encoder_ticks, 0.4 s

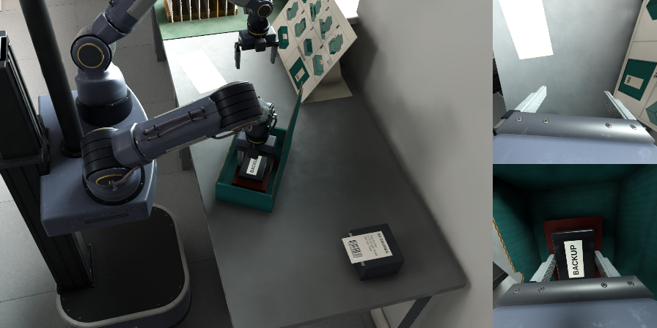R joints 0 60 18 97 -56 44 -3, 470 -75 786, 0 0 -100, 87 -49 0, 74. L joints -9 48 -24 79 -2 54 86, 559 265 891, 0 0 -100, 100 2 0, 110. Torso joints 524. Base. Camera 137 -1038 2037, 19 60 -78, 97 -25 4
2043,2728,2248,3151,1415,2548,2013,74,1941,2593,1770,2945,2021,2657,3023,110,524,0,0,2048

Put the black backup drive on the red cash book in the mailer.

2042,2733,2243,3151,1407,2540,2019,89,1941,2593,1770,2944,2021,2657,3023,110,524,0,0,2048
